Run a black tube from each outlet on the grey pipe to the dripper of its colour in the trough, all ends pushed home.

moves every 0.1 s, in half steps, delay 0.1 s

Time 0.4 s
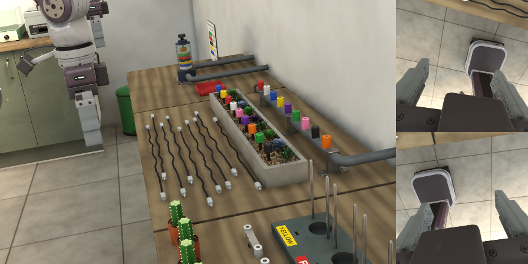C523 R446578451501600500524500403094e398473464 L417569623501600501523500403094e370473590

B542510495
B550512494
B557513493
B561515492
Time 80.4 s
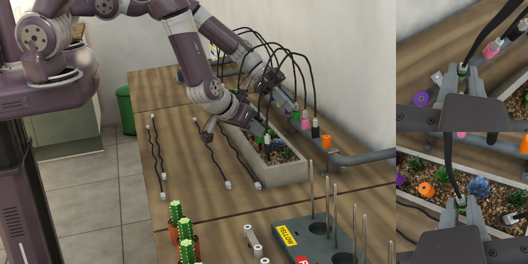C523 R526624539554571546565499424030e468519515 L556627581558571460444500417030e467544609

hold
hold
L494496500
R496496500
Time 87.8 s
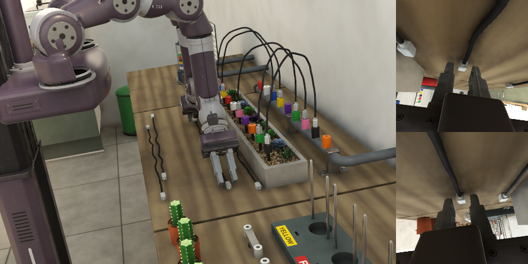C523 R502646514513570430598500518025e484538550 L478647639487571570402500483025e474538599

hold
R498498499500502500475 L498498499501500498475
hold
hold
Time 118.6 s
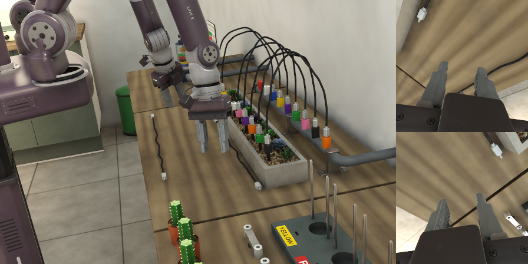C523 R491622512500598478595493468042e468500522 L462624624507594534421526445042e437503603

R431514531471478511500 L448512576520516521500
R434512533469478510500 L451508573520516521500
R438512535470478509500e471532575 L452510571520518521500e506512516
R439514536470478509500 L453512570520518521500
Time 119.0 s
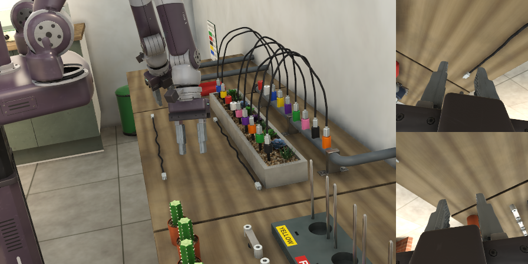C523 R479625519499592460598494483042e463505537 L454626637499590545412521457042e438507610

R443516538470478509500 L456514569521518522500
R446518541471478507500 L458514566521518522500
R449522540472478505500 L459518561523520523500
R453524541473478504500 L461520558523520523500
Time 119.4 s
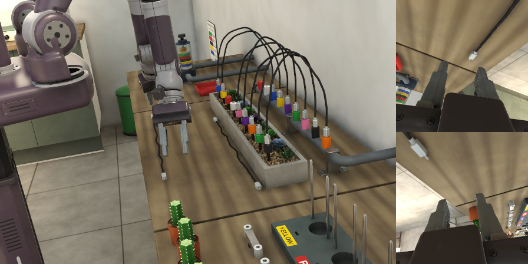C523 R468629527503580441600497501042e457514555 L445630651492581558405511472042e440514616

R459530540476478503500 L465524551521518522500
R463534537482480502500 L470528545518516520500
R471532529490488500500 L476526532513512513500
R480524518494494501500 L485520519508506506500
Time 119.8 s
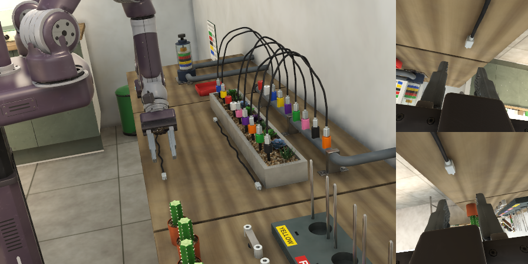C523 R460635535511571430599499515042e449526570 L439636660489572568401501484042e442525620

R492514509 L493510507
L497502501502502501500
hold
hold
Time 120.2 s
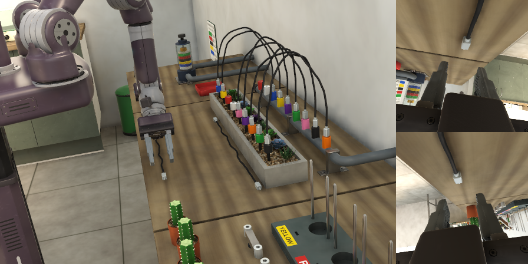C523 R459637536511570430599500516042e448528571 L439637661489571570401500485042e442527620

hold
hold
R499498497
L499498497
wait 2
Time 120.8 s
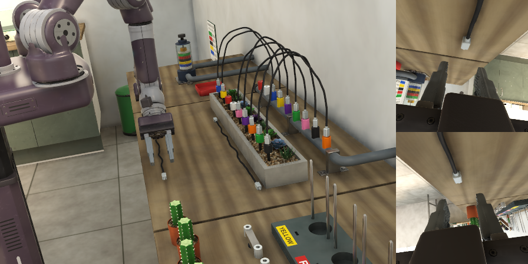C523 R459637536511570430599500516042e448528571 L439637661489571570401500485042e442527620

hold
R498506499500500500483 L498506499500500500483
R498514499 L499516497
R498526499 L499528497
R498532499503500499500 L499534497503500499500
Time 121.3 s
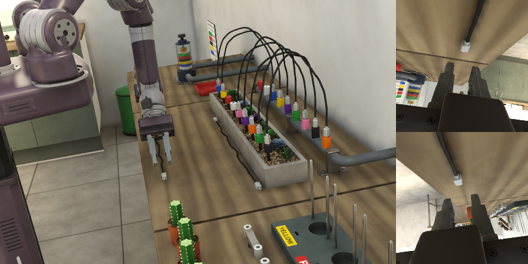C523 R459639536511570430599500516025e448531572 L439639661489571570401500485025e443530620

R498532499 L499532497
R497526498 L499524497
R498518499 L498516499
R498510499 L498510499
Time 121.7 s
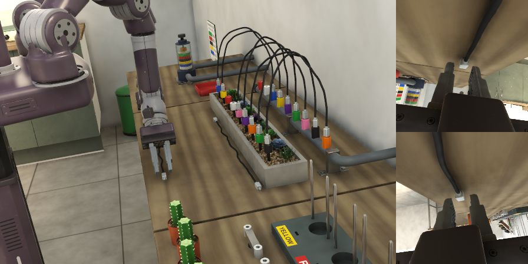C523 R459646536511571430599500516025e449537572 L439646661489570570401500485025e444537619

R498504499 L498504499
hold
hold
R498498499500500500475 L498498499500500500475
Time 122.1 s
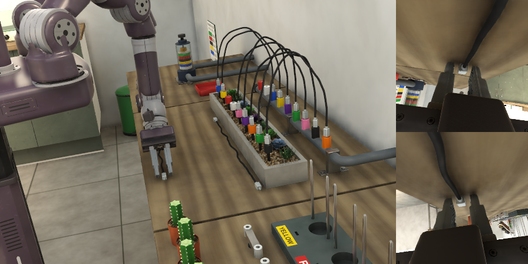C523 R459646536511571431599500516025e449537572 L439647661489570570401500485025e444537619

hold
hold
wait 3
L498496499
R498490499504502501500 L497488501497500498500
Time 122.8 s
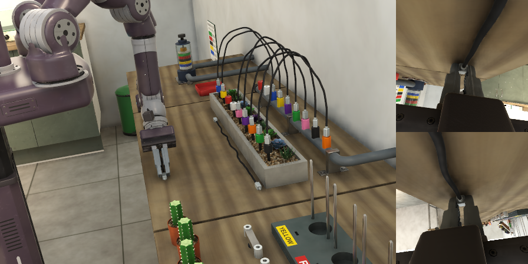C523 R459646536511571431599500515011e449537572 L439647661489570570401500485011e444537619

R500478500509504501500 L494476501493500496500
R502466501516506501500 L491462503491498492500
R502458504523510501500 L489450505489498488500
R503454507529512503500 L490446508486498485500
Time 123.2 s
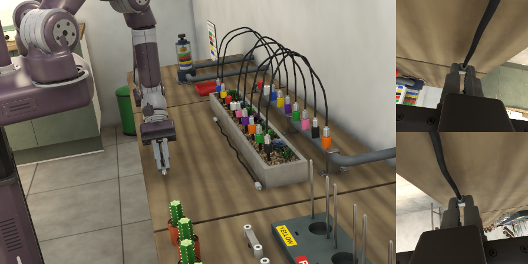C523 R460639537507581441600499510011e451526567 L437638662494576564401506484011e440527623

R503454509532512502500 L490446508484498484500
R504458512533514501500 L490448508481498485500
R506460516533514501500 L492450509481498485500
R509458518533514501500 L493450510482496483500
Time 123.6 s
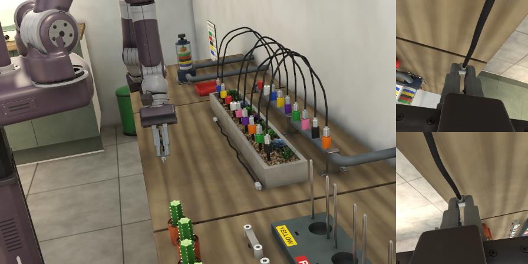C523 R461630540502593462600498500011e452510557 L436628664503584554403515481011e431511630

R510458521534514499500 L495448511482496483500
R509460523534514499500 L497448512481496485500
R509460526533514498500 L498450513481494485500
R510462528531512497500 L500452514481494485500
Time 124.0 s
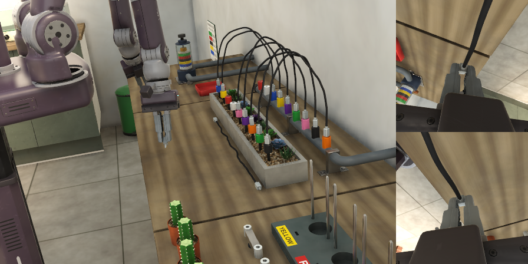C523 R464622545500599486599498490011e453498547 L436617666511590542406523475011e420498635

R513466528529512496500 L500456514483494486500
R510474521521510497500 L500468510488496489500
R507484512514506497500 L501480506493498493500
R502492504 L501490503
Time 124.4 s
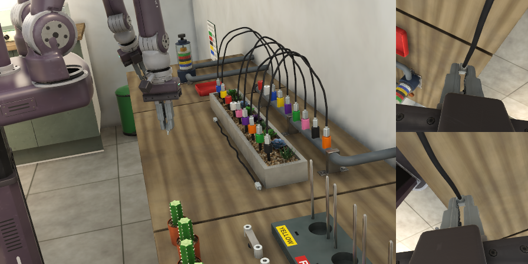C523 R466617550502600500599498484011e455491544 L436611668516592535408527471011e411492636

R500496500503500499500
hold
R497500498
L498498499
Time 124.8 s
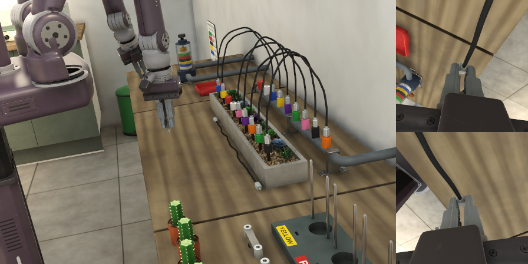C523 R466617550502600500599498484011e455491544 L436611669516592535408527471011e411491636

hold
hold
B503502495
B510509481
B519518463
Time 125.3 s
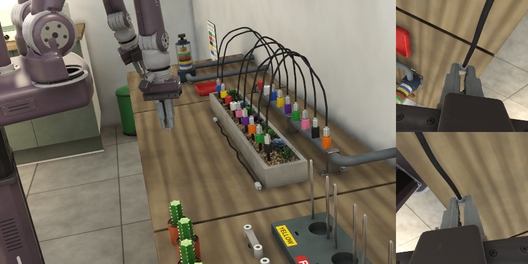C523 R466617549502600500598498482011e456491544 L439611668517592535408528473011e413491638

B528525448
B532528441
B531527442
B526522452
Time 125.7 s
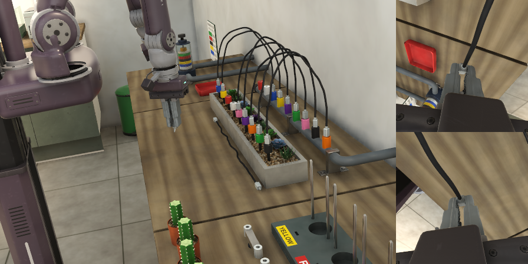C523 R472617551502600499594498466011e460491547 L464612673522592531405527488011e433491646

B517514469
B506506487
hold
hold
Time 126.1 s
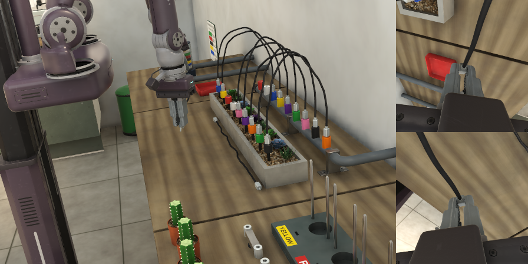C523 R473617549502600500592498461011e461491547 L472611672524592530404527493011e440491647

hold
hold
hold
hold
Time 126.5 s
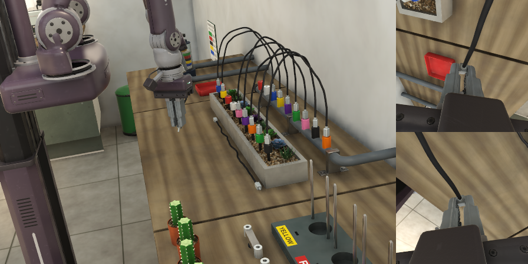C523 R474617550502600499592498461011e462491547 L473611673524592530404527493011e440491647

hold
hold
hold
hold
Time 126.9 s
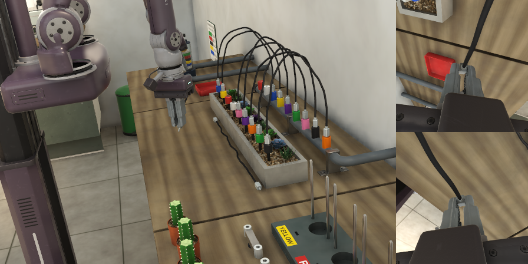C523 R473617550502600500592498461011e461491547 L472611673524592530404527493011e440491647

R502492505505502498500 L504492501496498499500
R508484512510506495500 L505482504491498495500
R517472523519510490500 L510468508484496492500
R522464534525512486500 L515458510478492490500
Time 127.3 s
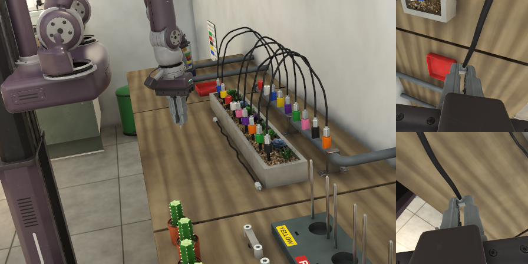C523 R476613554508599509590497456011e463488546 L474607674527594523405530488011e436489648

R526458544529516485500 L524452511474490488500
R531458550532518484500 L533452510471488487500e465492508
R535458554530518481500 L545454510469488486500e487494519
R539460557529518481500 L556460510467486486500
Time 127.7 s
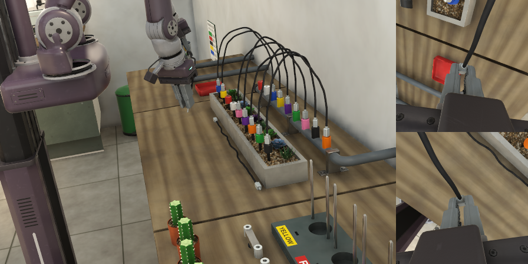C523 R482605563520595525584497446011e461482545 L481598676533594508409534475011e430486650

R542464560528518483500 L562468506466484487500
R542468560526520482500 L568472502466484487500
R541474562521520482500 L576480496466482487500
R539480561519520484500 L582488492467482490500
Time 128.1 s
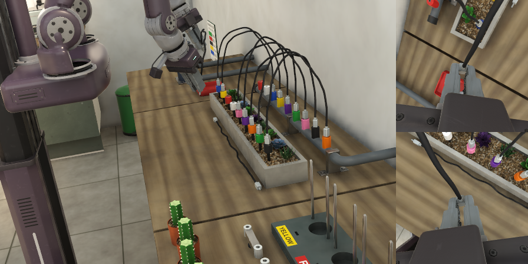C523 R492598578538584538574497433011e458481550 L498592676542590487417532453011e434489656

R541486562516522485500 L587498485467482490500
R539494561513522488500 L591508478467480490500
R537502561511520489500 L591518472467478492500
R535510560511520489500 L592526466466478494500
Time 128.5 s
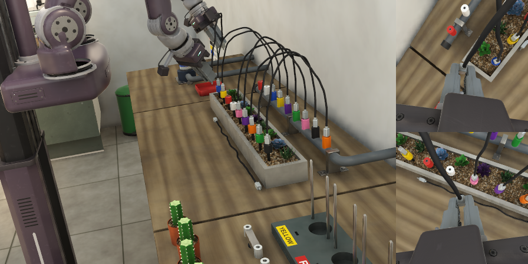C523 R501597591551577539562498422011e458485559 L517595672549583473427522435011e444498660

R533520555510522491500 L591536457468478494500
R532528552507522492500 L588546452468478494500
R529538547507522494500 L579556444469478497500
R526546544507520494500 L568564438471480498500
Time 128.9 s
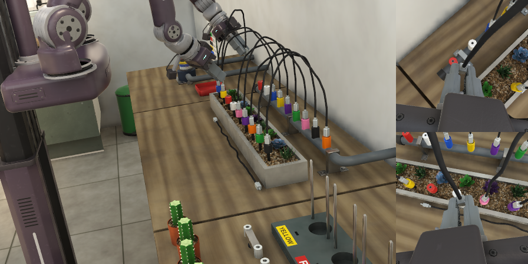C523 R508604602560572534549500413011e459494571 L535605662555575462438506422011e456514660

R523552536504514495500 L553568437479484499500
R519556529501510498500 L539568440487488500500
R513546518 L523554451494494500500
R507530509 L511536466
